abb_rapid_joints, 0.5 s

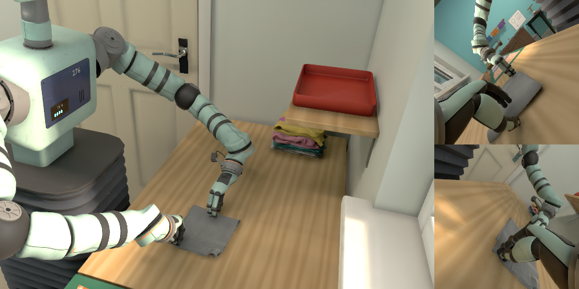R joints 66 57 -88 102 109 -26 -39, 433 -100 12, 5 12 -99, 11 99 12, 0, tips 12 41 104, 20 41 105, 3 39 105. L joints 53 33 -52 71 126 -67 -57, 500 40 18, -2 -28 -96, 11 95 -28, 29, tips 12 -19 104, 18 -61 105, 4 -60 105. Torso joints 230. Base. Camera 727 -720 723, -25 82 -52, 95 30 2
T_ROB_R: MoveAbsJ [66.4,57.4,-87.5,102.1,108.9,-26.3,-39.1], vmax, fine, tool0;
T_ROB_R: g_MoveTo 0.0;
T_ROB_R: Set_thumb [11.8,41.1,103.7];
T_ROB_R: Set_index [19.5,40.6,104.8];
T_ROB_R: Set_middle [3.3,39.3,104.8];
T_ROB_L: MoveAbsJ [53.4,33.3,-52.1,70.9,125.7,-67.4,-57.4], vmax, fine, tool0;
T_ROB_L: g_MoveTo 29.2;
T_ROB_L: Set_thumb [12.3,-18.7,104.5];
T_ROB_L: Set_index [17.9,-60.5,105.2];
T_ROB_L: Set_middle [3.6,-60.3,105.3];
Set_torso [230.3];
Set_base [0.0,0.0,0.0];

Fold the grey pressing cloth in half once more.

T_ROB_R: MoveAbsJ [67.1,56.5,-88.4,101.6,108.6,-25.9,-38.4], vmax, fine, tool0;
T_ROB_R: Set_thumb [14.4,55.0,97.3];
T_ROB_R: Set_index [16.9,31.8,100.6];
T_ROB_R: Set_middle [4.0,34.4,102.4];
T_ROB_L: MoveAbsJ [53.4,33.2,-52.1,70.7,125.7,-67.5,-57.5], vmax, fine, tool0;
T_ROB_L: g_MoveTo 29.5;
T_ROB_L: Set_thumb [12.4,-18.6,104.6];
T_ROB_L: Set_index [17.9,-60.6,105.2];
T_ROB_L: Set_middle [3.7,-60.0,105.2];
